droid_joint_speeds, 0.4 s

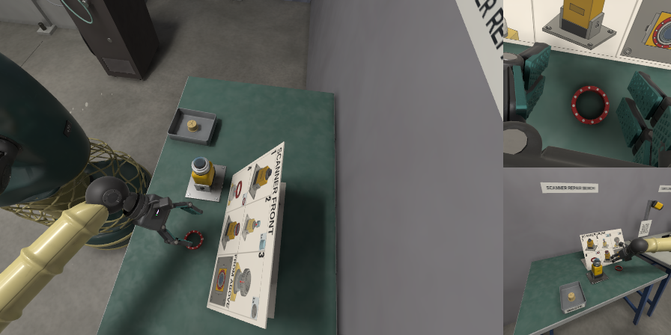R joints 149 77 39 133 63 75 80, 645 -423 106, 64 -21 -74, -36 -93 -5, 78. Torso joints 430. Camera 792 -607 813, 7 44 -89, 99 -12 2

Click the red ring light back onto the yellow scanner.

[-0.05, 0.18, -0.11, 0.11, -0.43, 0.00, 0.01, 0.30, 0.000]
